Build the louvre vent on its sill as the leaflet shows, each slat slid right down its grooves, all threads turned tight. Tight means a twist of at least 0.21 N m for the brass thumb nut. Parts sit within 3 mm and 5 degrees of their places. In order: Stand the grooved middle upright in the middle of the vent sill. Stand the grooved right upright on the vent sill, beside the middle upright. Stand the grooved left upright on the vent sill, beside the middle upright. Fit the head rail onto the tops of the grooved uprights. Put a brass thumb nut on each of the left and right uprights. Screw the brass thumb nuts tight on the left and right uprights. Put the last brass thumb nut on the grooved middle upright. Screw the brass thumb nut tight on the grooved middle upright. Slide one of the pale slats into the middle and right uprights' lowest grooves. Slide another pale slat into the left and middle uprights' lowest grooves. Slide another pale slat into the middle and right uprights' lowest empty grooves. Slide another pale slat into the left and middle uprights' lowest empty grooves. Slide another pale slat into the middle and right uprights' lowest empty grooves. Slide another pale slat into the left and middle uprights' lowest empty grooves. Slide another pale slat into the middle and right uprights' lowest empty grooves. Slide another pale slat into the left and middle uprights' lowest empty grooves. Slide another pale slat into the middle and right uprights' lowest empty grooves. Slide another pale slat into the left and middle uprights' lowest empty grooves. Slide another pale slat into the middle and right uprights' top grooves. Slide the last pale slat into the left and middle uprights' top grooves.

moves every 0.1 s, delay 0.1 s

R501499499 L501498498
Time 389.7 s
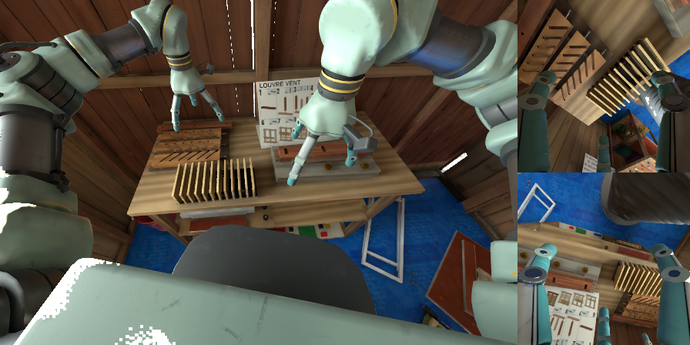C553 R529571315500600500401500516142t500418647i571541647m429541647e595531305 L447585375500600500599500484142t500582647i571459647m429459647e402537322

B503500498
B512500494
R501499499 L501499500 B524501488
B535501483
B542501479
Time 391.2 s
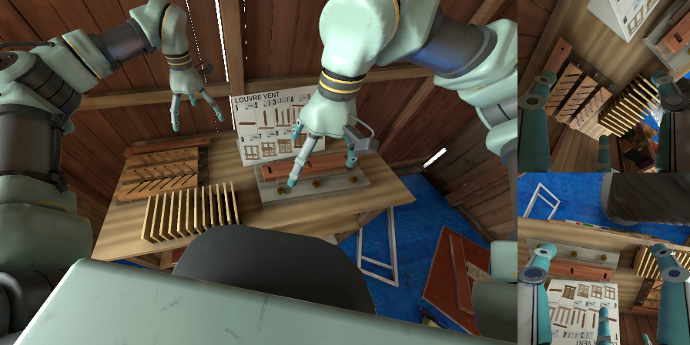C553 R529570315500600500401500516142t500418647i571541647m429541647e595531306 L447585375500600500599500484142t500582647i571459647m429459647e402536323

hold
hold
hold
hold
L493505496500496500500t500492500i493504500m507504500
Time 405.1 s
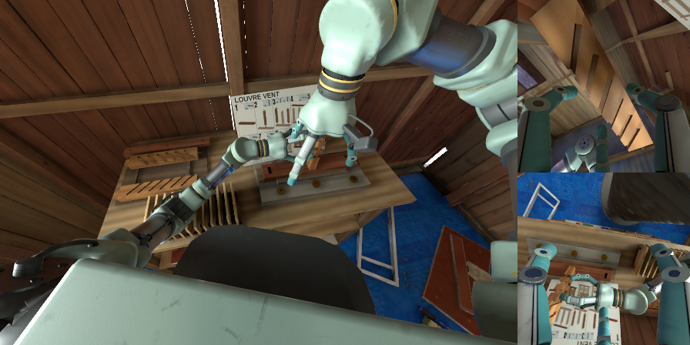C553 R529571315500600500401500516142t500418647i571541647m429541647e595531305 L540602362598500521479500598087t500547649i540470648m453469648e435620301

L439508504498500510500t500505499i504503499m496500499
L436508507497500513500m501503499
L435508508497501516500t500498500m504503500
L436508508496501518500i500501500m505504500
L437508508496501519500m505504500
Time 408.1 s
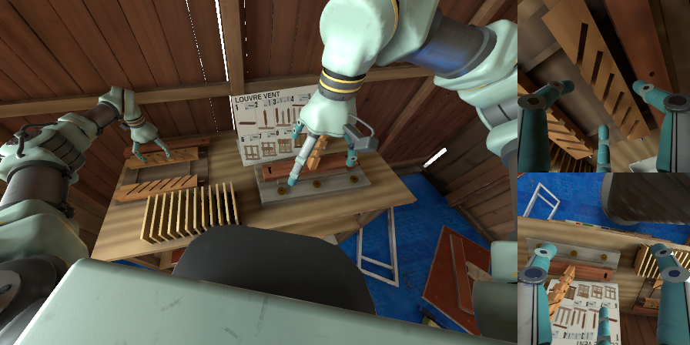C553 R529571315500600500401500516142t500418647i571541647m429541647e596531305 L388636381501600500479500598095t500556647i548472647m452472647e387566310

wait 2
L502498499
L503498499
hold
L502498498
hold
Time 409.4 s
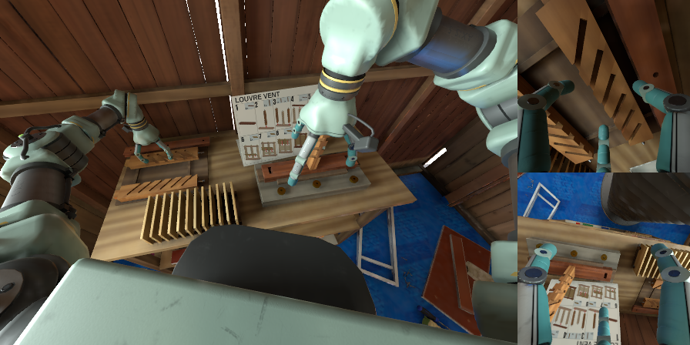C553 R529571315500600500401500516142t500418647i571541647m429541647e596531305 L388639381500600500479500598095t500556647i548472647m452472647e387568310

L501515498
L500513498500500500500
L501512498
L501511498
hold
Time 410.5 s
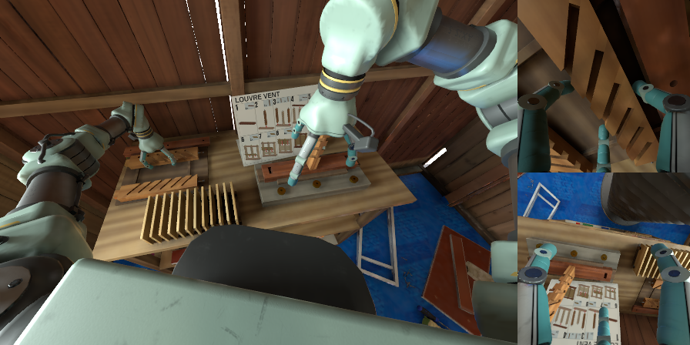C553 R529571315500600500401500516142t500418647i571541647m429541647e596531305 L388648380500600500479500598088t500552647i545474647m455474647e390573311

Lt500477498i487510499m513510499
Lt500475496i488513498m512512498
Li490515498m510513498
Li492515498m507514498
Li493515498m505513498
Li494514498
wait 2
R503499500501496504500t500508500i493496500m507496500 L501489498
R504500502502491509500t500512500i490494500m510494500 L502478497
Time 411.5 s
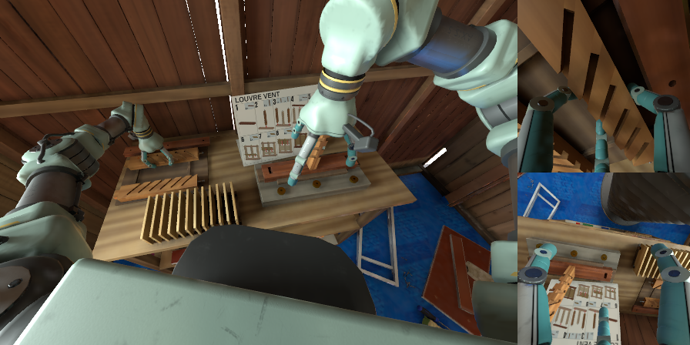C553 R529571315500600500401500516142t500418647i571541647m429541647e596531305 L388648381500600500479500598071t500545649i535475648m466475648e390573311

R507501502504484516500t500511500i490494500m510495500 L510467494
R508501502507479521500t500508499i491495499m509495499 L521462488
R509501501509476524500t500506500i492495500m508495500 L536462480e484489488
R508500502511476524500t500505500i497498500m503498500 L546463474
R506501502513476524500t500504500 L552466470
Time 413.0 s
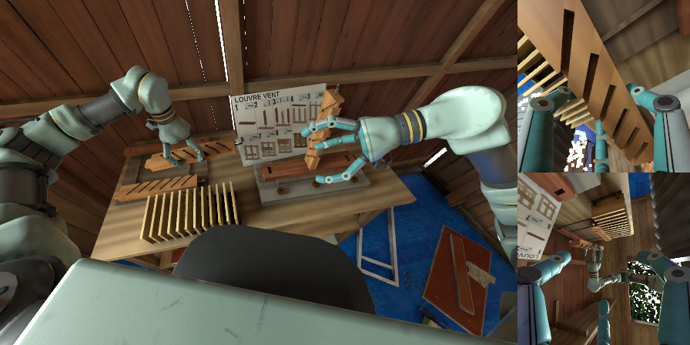C553 R532572320416553513459455421106t500439647i553530646m447530646e627580271 L439611353513599498483504598071t500545649i535475648m465475648e380562305

R504503503529492522500 L550476478498507466500
R504503503528494521500 L549478480498507466500
R504503503527496519500 L549480481499506465500
R504502503521498515500 L549482482499505465500
R503501503516499511500 L549483483500505465500
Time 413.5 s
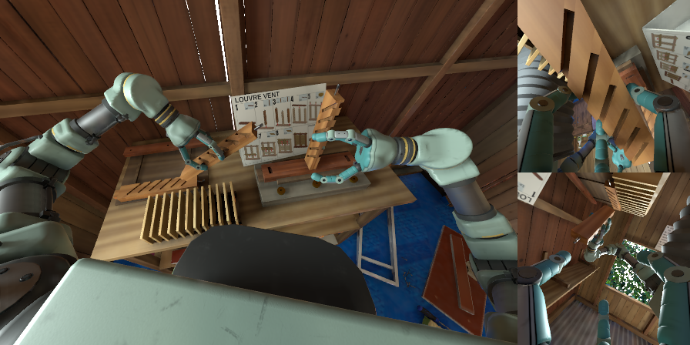C553 R534573322402512515483487402107t500438647i553530646m447530646e623600260 L465599342561578490500513599071t500545649i535475648m466475648e379573302

R502500501 L551483484501504465500
R501500500504500503500 L553484484501504465500
L556484483501503465500
L558483481502502466500
L558483481502501469500e546557493
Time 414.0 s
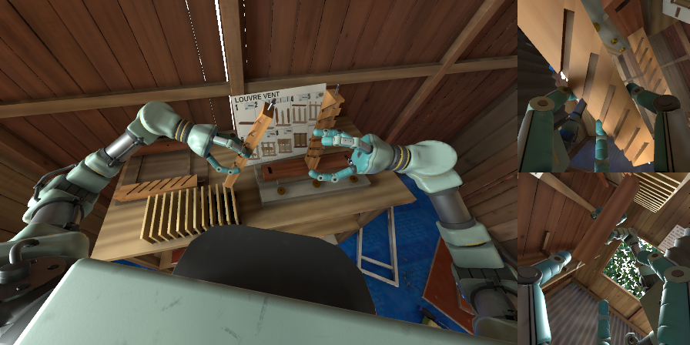C553 R535573323401500516484500401107t500438647i553530646m447530646e619606257 L486592335590542485512510599071t500545649i535475648m466475648e386592298

L555483482501500474500e549551494
L545485485501500481500
L533488488501500488500
L518493493
hold
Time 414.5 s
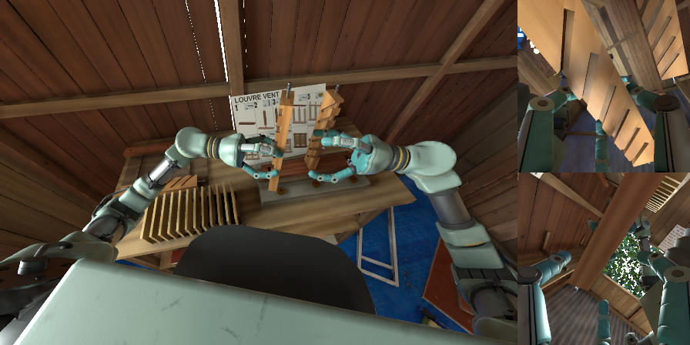C553 R535573323401500516484500401107t500438647i553530646m447530646e618606257 L511584328599502484516501599071t500545649i535475648m466475648e404612296

hold
hold
hold
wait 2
R499498498 L499499499
R499497498
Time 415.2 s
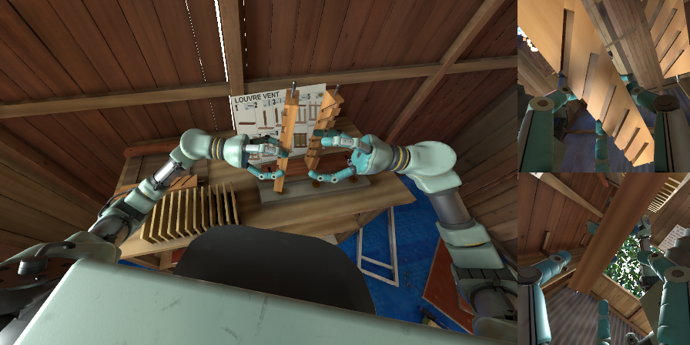C553 R535573323401500516484499401107t500438647i553530646m447530646e618606257 L513584327599501484516501599071t500545649i535475648m466475648e406613296

L498499499
hold
hold
hold
R488499500e492505508
R476499502500501500500e487507514 L500498499
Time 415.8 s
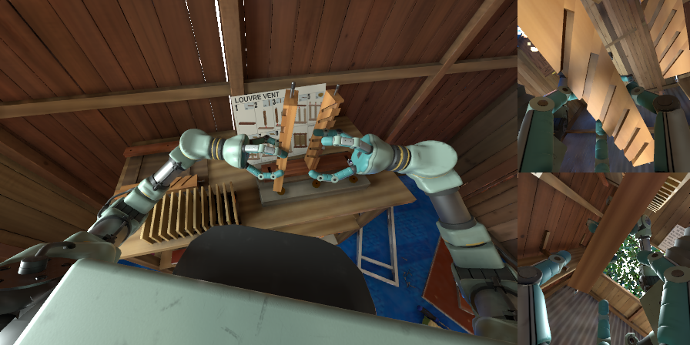C553 R535573323401500516484500401107t500438647i553530646m447530646e618606257 L513584327599501484516501599071t500545649i535475648m466475648e406613296

R465499504e482508520
R462499505499501499500e482506521
R466499504
R472499503
R478499502
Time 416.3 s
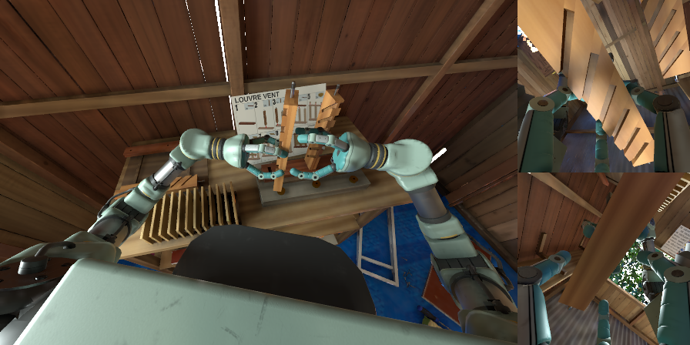C553 R522573325401500516484499401107t500438647i553530646m447530646e612609264 L513584327599501484516501599071t500545649i535475648m466475648e406613296

R481498502
R487498501
hold
hold
hold
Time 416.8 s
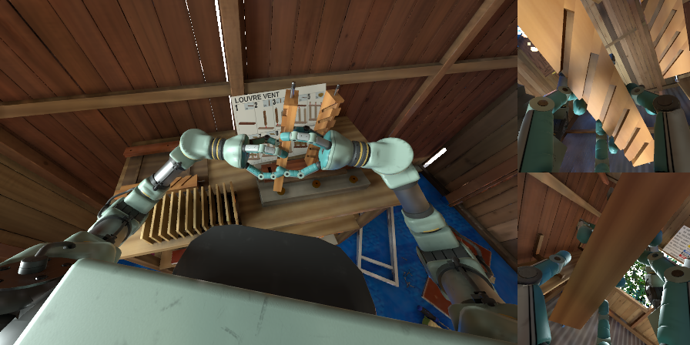C553 R515573326401501517483499401107t500438647i553530646m447530646e608610268 L513584327599500484516501599071t500545649i535475648m466475648e406613296

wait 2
Rt500524500i483490500m516491500
Rt500520503i484491501m516491501
Rt500521501i485492501m514492501
Rt500524497i487492500m512492501
Rt500528494i486490499m512490500
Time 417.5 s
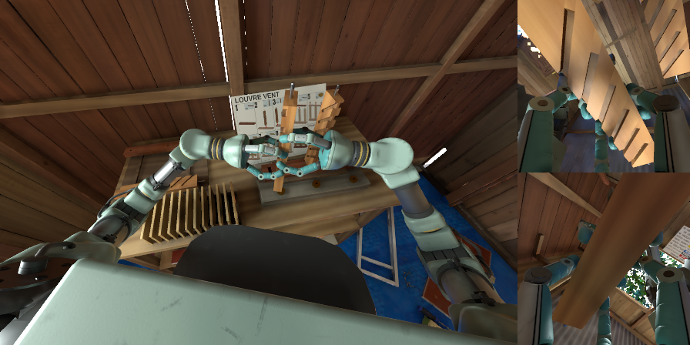C553 R515573326401501517483499401078t500453649i540524647m460525647e608610268 L513584327599500484516501599071t500545649i535475648m466474648e406613296

Ri489489499m511488499
Ri494488499m507487499
Rt500524494i496488499m505487499
Ri497488499m504487499
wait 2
Lt500489498i496506499m503506499
Lt500499500i499500500m501500500
Lt500502500i501499500m498500500
L500499499t500503500i502500500m497500500
Lt500504500i504500500m495500500
Lt500508499i507499500m492499500
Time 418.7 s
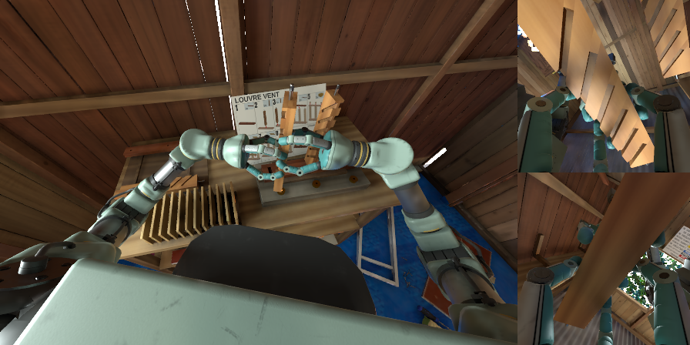C553 R515573326401501517483499401073t500456649i536526648m463527648e608610268 L513584327599500484516501599076t500546650i537472648m466471647e406613296

Lt500512498i516496499m484496499
Lt500512497i520494497m480494498
Lt500507498i519496497m481496498
Li505500499m493502499
L494499500i495503501m502504501
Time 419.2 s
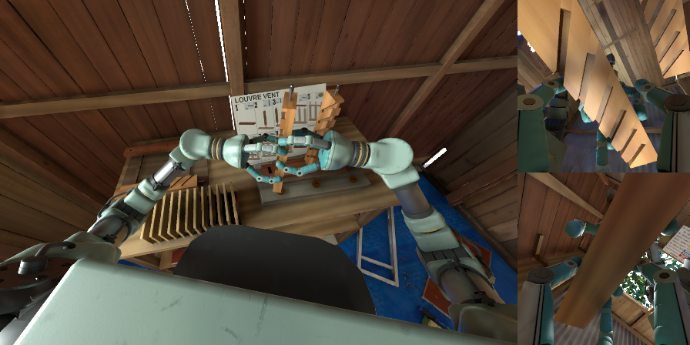C553 R514573326401501517483499401073t500457649i536526648m463528648e608610268 L513584327599500484516501599111t500560647i557467646m445465646e406613296

L484498501i492503501m505504501
L471498502
L461498501t500499500m503502500
R506499500 L456498494
R516500502 L455497482
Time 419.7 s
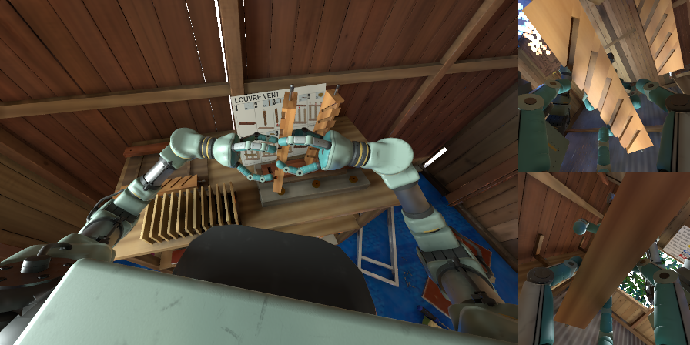C553 R515573326401501517483499401073t500457649i536526648m463528648e608610268 L505584328599501484516501599105t500560647i552470647m447470647e400611293

R532502505 L460496474500500499500
R546503507 L470496474
R558504509 L483497481
R563504510 L493498490
R564504511
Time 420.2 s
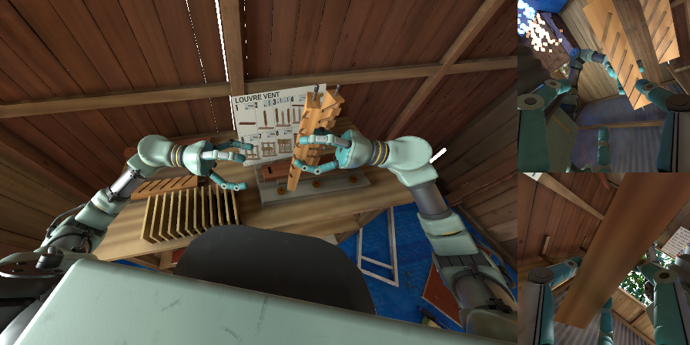C553 R529575329401501517483499401073t500457649i536526648m463528648e615607263 L489583320599500485515501599104t500560647i552470647m448470647e386608281

R563504511 L500499499
R562504511501499500500
R562504511
R561504511
R559504510e509483506
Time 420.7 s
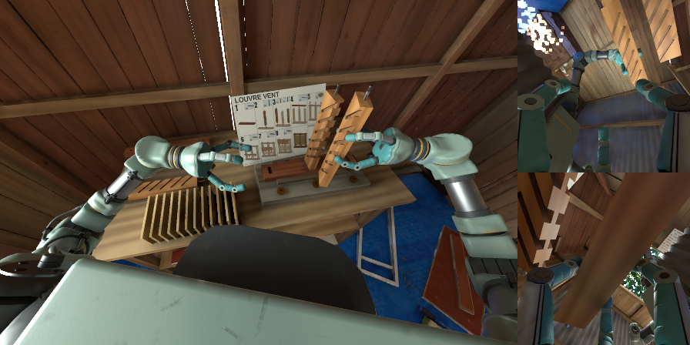C553 R555577334401500516484499401073t500457649i536526648m463528648e623600259 L488583319599500484516501599104t500560647i552470647m448470647e385608280

R551503508
R539502506
R524500504
hold
hold
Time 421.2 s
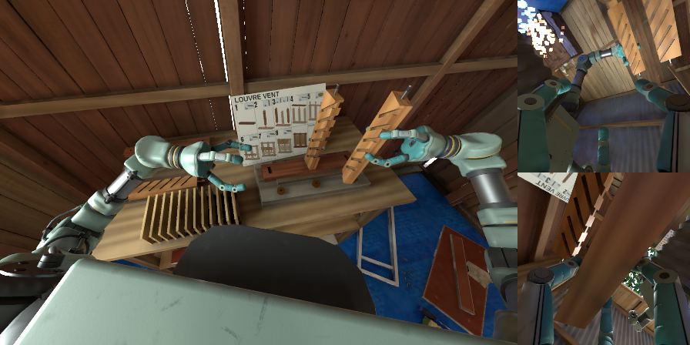C553 R579579339401500516484499401073t500457649i536526648m463528648e626593261 L488582319599500484516501599104t500560647i552470647m448470647e385608280

hold
R499498498
hold
B501497503
R499498499 B502488510
B505475521
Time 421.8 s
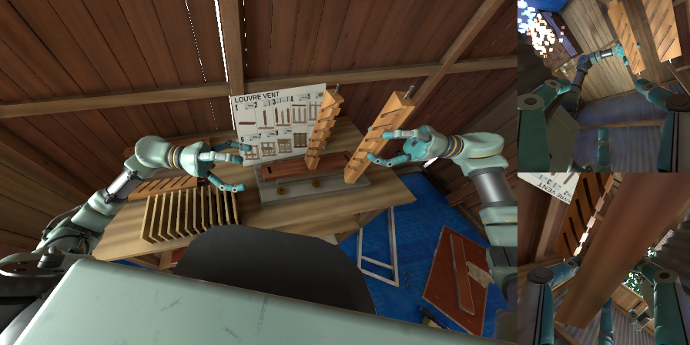C553 R580579339401501516484499401073t500457649i536526648m463528648e627592261 L488582319599500484516501599104t500560647i552470647m448470647e386608280

B507462532
B510451541
B512443548
B514437553
B515435556
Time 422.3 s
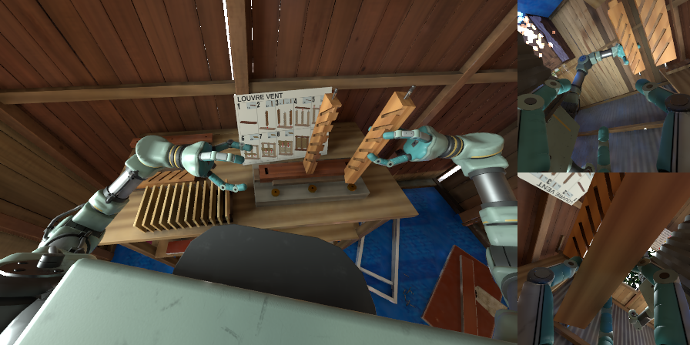C553 R580579339401501516484499401073t500457649i536526648m463528648e630592264 L489582319599500484516501599104t500560647i552470647m448470647e389608279

B515436555
B513441551
B511447545
B509456537
B507468527
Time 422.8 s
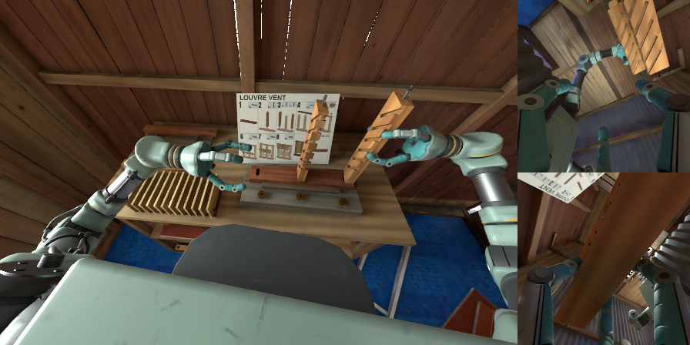C553 R579580339401500516484499401073t500457649i536526648m463528648e625592261 L488582319599500484516501599104t500560647i552470647m448470647e384608280

B504482516
hold
hold
hold
hold
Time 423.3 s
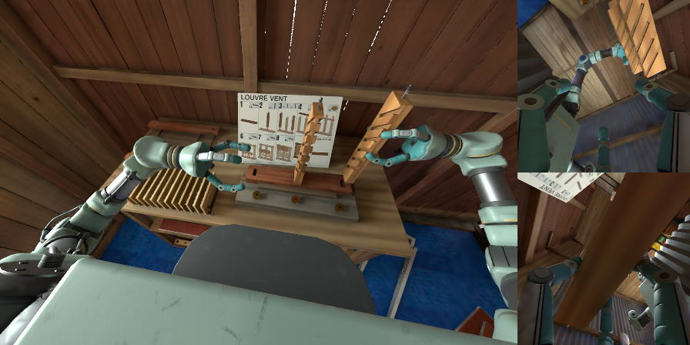C553 R579579339401500516484499401073t500457649i536526648m463528648e625593261 L487582319599500484516501599104t500560647i552470647m448470647e384608279

hold
hold
hold
hold
hold
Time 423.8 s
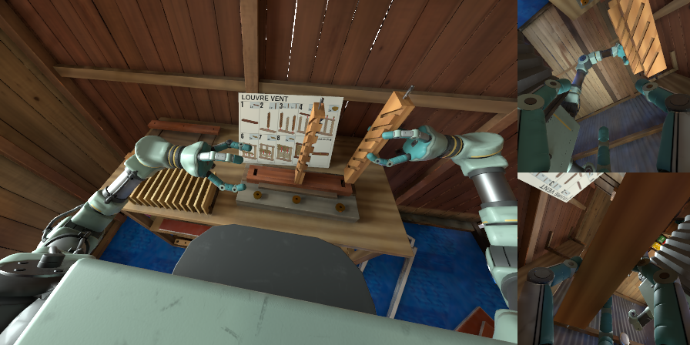C553 R580579339401500516484499401073t500457649i536526648m463528648e626592261 L488582319599500484516501599104t500560647i552470647m448470647e385608280

R498503499
R499507499499500500500
R499510500
R499508500
R498505500
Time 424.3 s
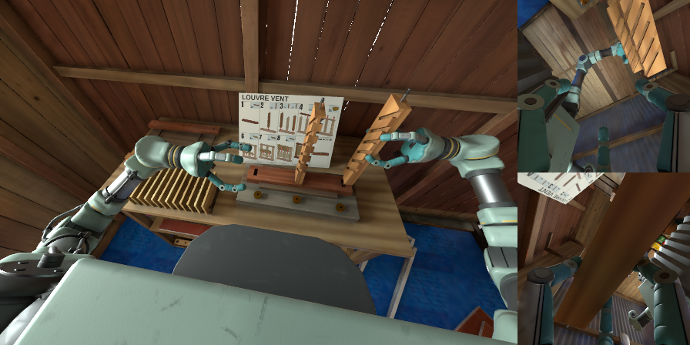C553 R580581339401501516484499401073t500457649i536526648m463528648e626593261 L488582319599500484516501599104t500560647i552470647m448470647e385608280

hold
hold
R499498498
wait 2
R499500498500499500500
R500503498
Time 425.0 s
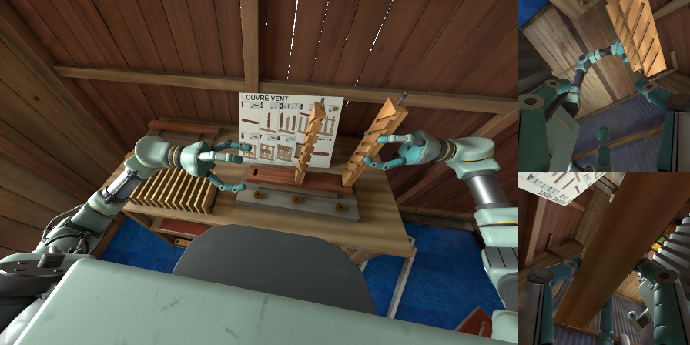C553 R579583339401501516484498401073t500457649i536526648m463528648e626594261 L488582319599500484516501599104t500560647i552470647m448470647e385608280

R500505499
R500505499
R499505499
R499505498
R499505498
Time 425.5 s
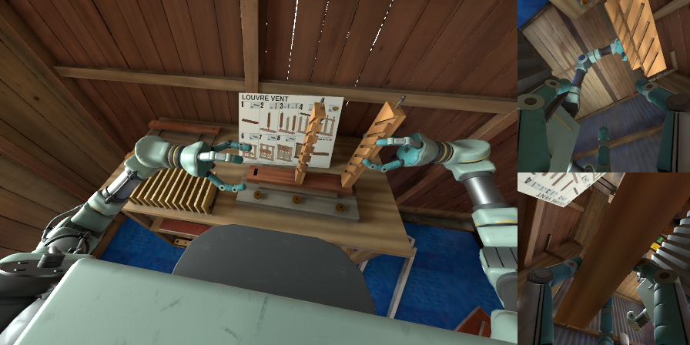C553 R580586339401500515485498401073t500457649i536526648m463528648e625594261 L488582319599500484516501599104t500560647i552470647m448470647e385608280

R499505498
R499505499
R499505499499500500500
R499504499
R499504499
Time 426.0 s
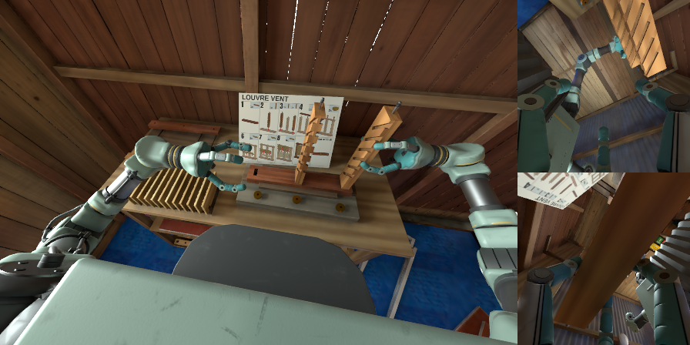C553 R579589339401500515485498401073t500457649i536526648m464528648e625595261 L488582319599500484516501599104t500560647i552470647m448470647e385608280

R499505498
R499505498
hold
R499502499
hold
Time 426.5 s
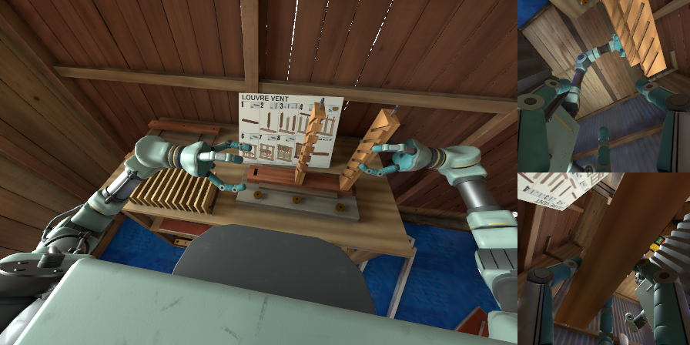C553 R580591339401500515485498401073t500457649i536526648m463528648e625596261 L488582319599500484516501599104t500560647i552470647m448470647e385608280

R499499499500500500500
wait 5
Rt500512498i498495500m503494500
Rt500501500i500500501m501500500
Rt500498500i501501500m499501500
Rt500497500i503501500m497501500
Rt500497500i504501500m496501500
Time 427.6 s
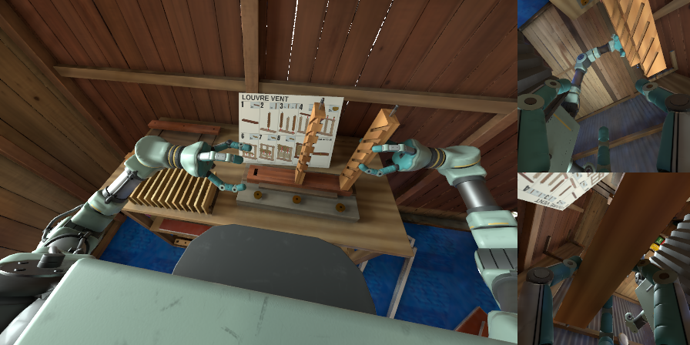C553 R579591339401500515485498401076t500455649i536527649m463529648e624596261 L488582319599500484516501599104t500560647i552470647m448470647e385608280

Rt500492499i507502499m492502499
Rt500487498i511502499m489502499
Rt500491498i508501499m492499499
R500498499t500498499i505499499m497498499
Rm500497499
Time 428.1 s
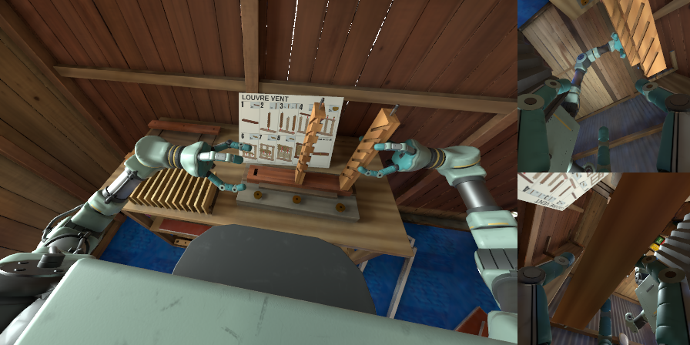C553 R579591339401500515485498401097t500442647i546529648m452531648e624596261 L488582319599500484516501599104t500560647i552470647m448470647e385608280

hold
hold
R506498498t500501500
R517498496
R528498491501500499500
